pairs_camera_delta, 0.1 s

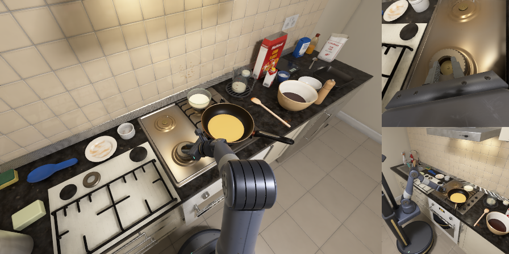R -23 110 865, -64 10 76, 53 -66 53, 30. Base. Camera 792, -1 -63 -78

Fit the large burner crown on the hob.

position x=+0 y=+2 z=+3 grip=+1
